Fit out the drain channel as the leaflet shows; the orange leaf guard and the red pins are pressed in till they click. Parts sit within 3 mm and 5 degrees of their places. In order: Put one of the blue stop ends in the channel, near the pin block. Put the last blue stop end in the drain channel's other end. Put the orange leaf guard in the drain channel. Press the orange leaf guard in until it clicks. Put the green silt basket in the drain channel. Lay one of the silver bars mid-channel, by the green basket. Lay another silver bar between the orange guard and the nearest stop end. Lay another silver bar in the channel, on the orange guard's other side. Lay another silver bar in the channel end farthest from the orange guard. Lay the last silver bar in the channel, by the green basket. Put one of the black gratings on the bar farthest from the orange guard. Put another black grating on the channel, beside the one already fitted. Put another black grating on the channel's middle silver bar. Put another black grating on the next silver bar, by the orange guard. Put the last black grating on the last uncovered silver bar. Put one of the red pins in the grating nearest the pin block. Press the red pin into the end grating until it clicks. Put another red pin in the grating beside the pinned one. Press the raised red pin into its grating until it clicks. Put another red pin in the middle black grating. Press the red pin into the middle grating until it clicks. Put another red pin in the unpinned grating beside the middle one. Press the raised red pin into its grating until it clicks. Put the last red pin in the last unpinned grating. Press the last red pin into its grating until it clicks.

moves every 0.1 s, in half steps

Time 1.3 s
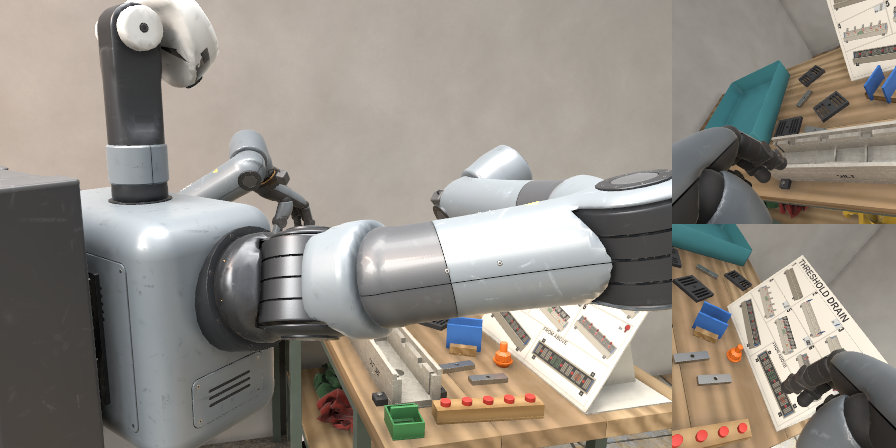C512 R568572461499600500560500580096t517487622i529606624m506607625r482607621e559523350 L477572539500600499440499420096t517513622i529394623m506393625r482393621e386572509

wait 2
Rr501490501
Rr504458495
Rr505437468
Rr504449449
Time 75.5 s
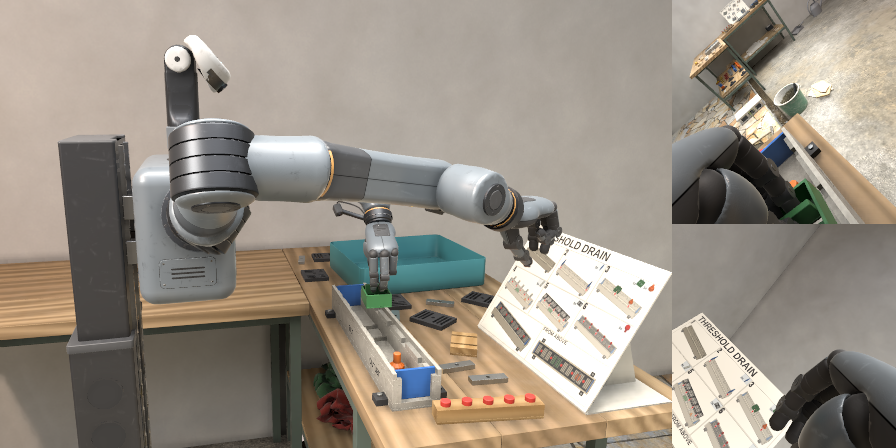C512 R581558469538586533566450555019t517529624i525565625m506564624r487540567e468516400 L523597547501600497485503599001t516463623i524445625m506445624r487458557e462537634

L489512606502498501500
L491532582
L496544554
L499542526
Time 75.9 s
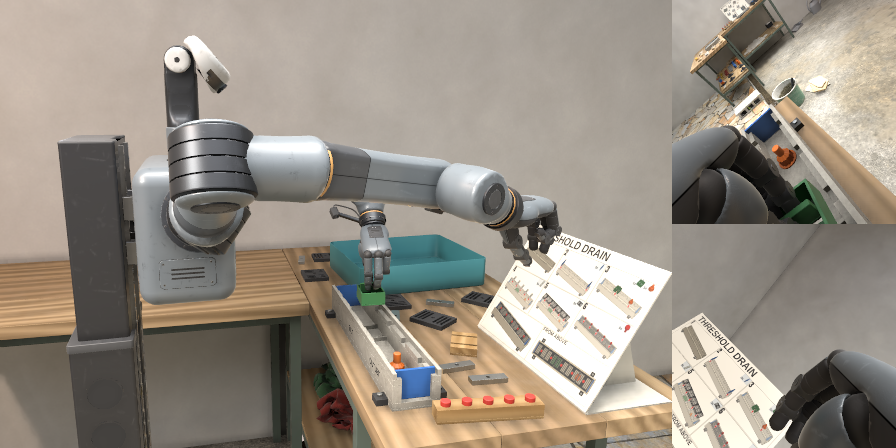C512 R581558469538587533566450555019t517529624i525565625m506564624r487540567e468516400 L522604563501600498484502599001t516463623i524445625m506445624r487458557e451538639

L499530507
hold
L500502500
hold
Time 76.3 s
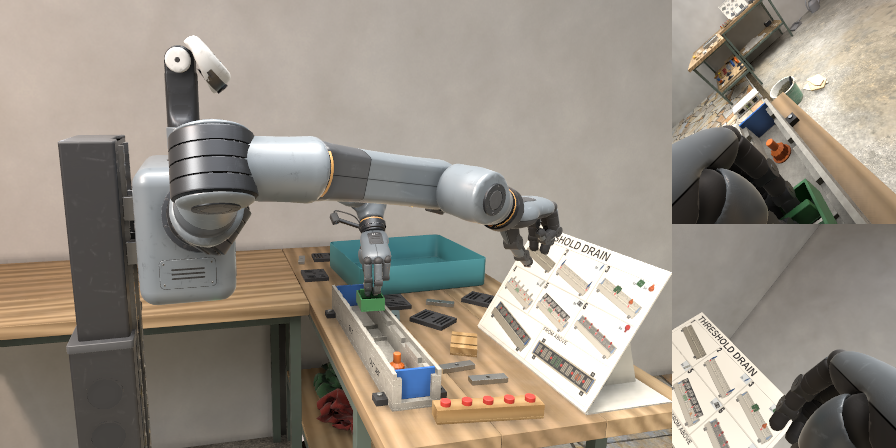C512 R581558469538587533566450555019t517529624i525565625m506564624r487540567e468516400 L522607563500600498484502599001t516463623i524445625m506445624r487458557e451539639

hold
L500502500500498500500
L502506501499494502500
L502508501499490502500t503487495r500499499
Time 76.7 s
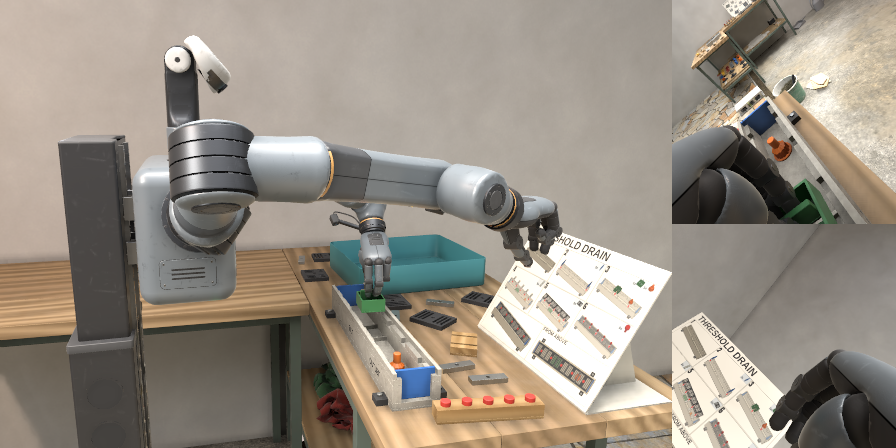C512 R581558469538587533566450555019t517529624i525565625m506564624r487540567e468516400 L522608563500600498481502598001t516463623i524445625m506445624r487458557e451540639

L500510500500490500500
L500510500500492500500
L500510500
L500510500
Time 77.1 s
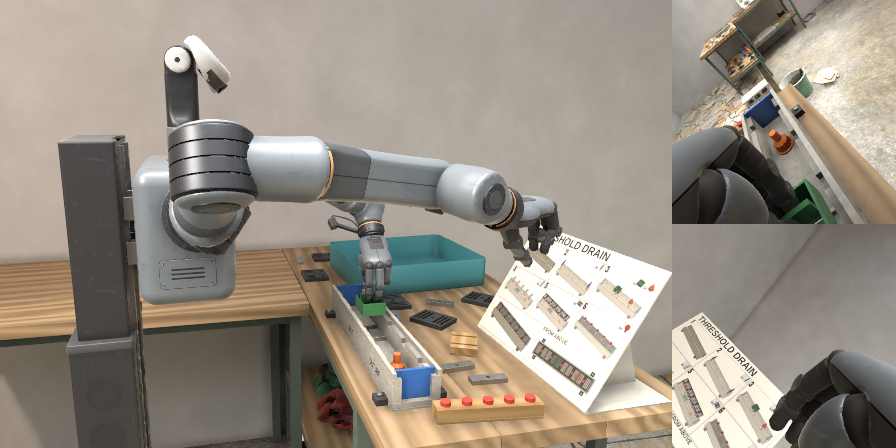C512 R581558469538587533566450555019t517529624i525565625m506564624r487540567e468516400 L522610563500600498477502597001t517463623i524445625m506445624r486457556e450540640

L500510500
L500510500
L500510500
L500510500
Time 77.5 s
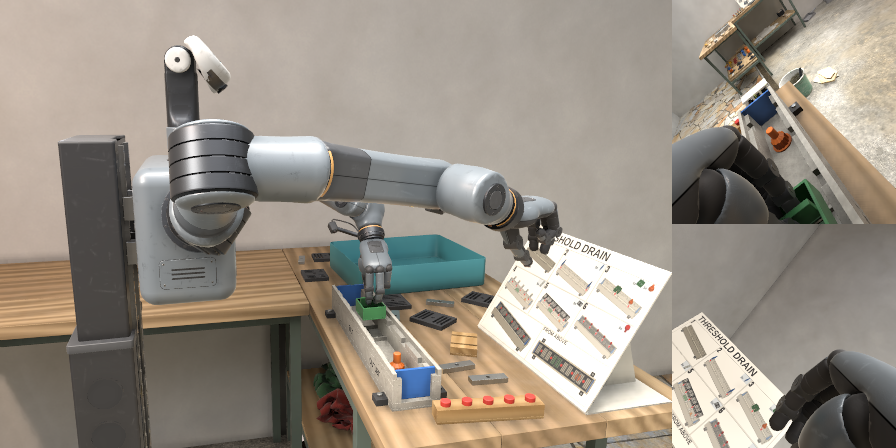C512 R581558469538587533566450555019t517529624i525565625m506564624r487540567e468516400 L522612563500600498477502597001t517463623i524445625m506445624r486457556e451541640

L500510500
L500510500
L500512500
L499512502
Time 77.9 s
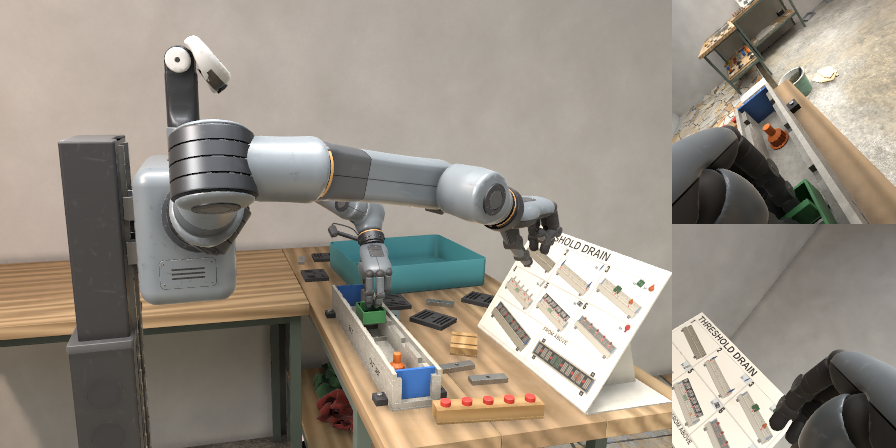C512 R581558469538587533566450555019t517529624i525565625m506564624r487540567e468516400 L522615563500600498477502597001t517463623i524445625m506445624r486457556e451542639

L499510502
L500508500
L501510498
L500510500
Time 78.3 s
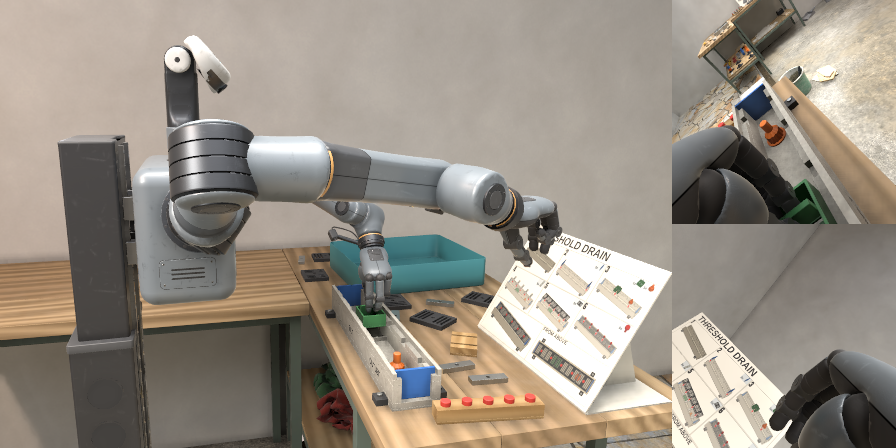C512 R581558469538587533566450555019t517529624i525565625m506564624r487540567e468516400 L522617563500600498477502597001t517463623i524445625m506445624r486457556e451544639

L500510500
L500510500
L498510499e503496500
L498510499
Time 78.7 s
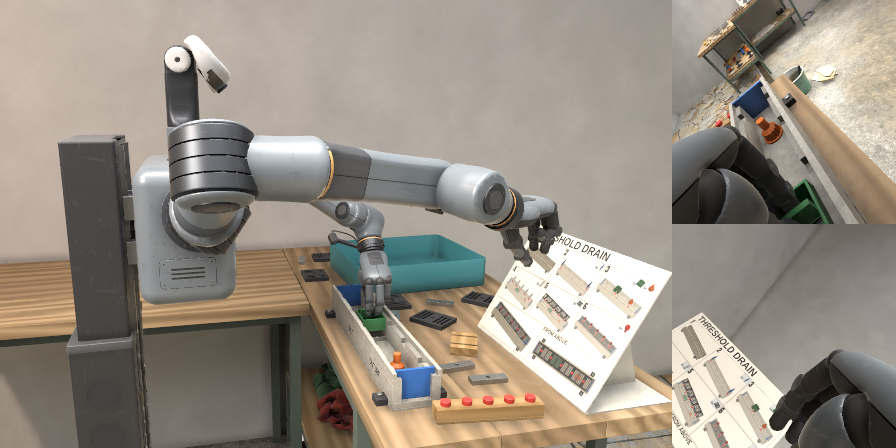C512 R581558469538587532566450555019t517529624i525565625m506564624r487540567e468516400 L522620563500600498477502597001t517463623i524445625m506445624r486457556e452544639

L500510500
L500510500
L500510500
L500510500
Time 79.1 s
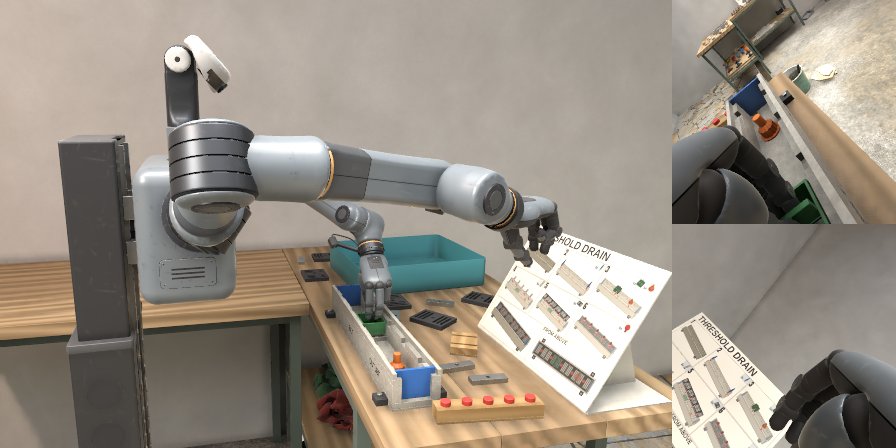C512 R581558469538587533566450555019t517529624i525565625m506564624r487540567e468516400 L522622563500600498477502597001t517463623i524445625m506445624r486457556e452545639

L500510500
L499510502
L499510502
L500510500
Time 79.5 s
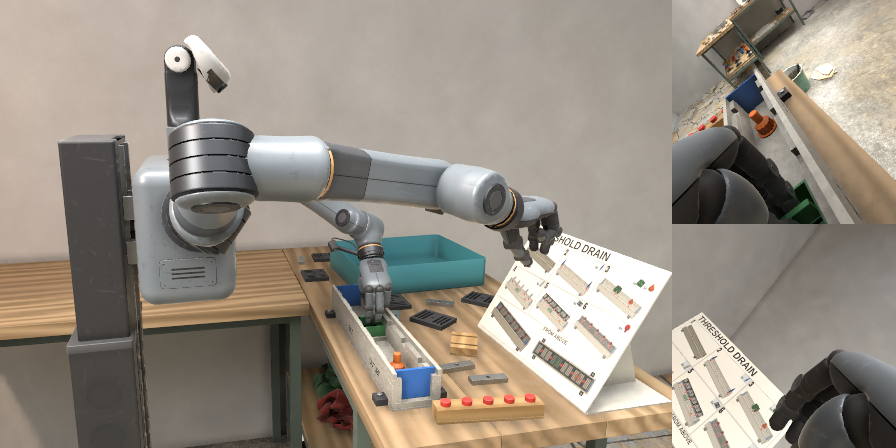C512 R581558469538587533566450555019t517529624i525565625m506564624r487540567e468516400 L522624563500600498477502597001t517463623i524445625m506445624r486457556e453546639

L500510500
L500510500
L500510500
L500500500
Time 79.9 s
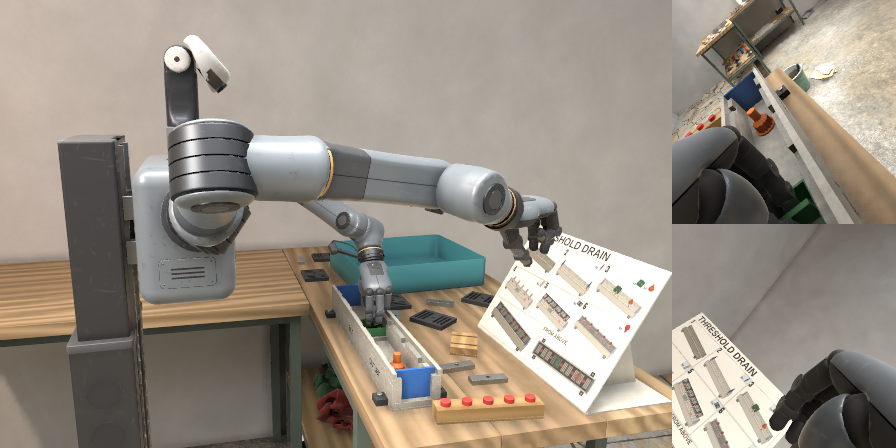C512 R581558469538587533566450555019t517529624i525565625m506564624r487540567e468516400 L522626563500600498477502597001t516463623i524445625m506445624r486457556e453547639

hold
hold
Lt501487496
hold
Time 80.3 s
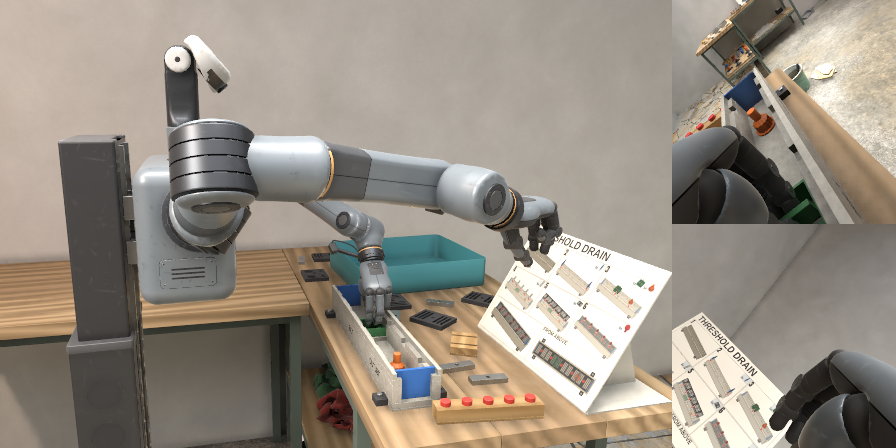C512 R581558469538587533566450555019t517529624i525565625m506564624r487540567e468516400 L522625563500600498477502597001t516463623i524445625m506445624r486457556e453547639

hold
Lt502488497i500506498m500505498
Lt501495499i500503499m500502499
Lt500501500i500499500m500499500
Li500499500
Lt500502500i500498500m500498500
Lt500502500i500498500m500498500
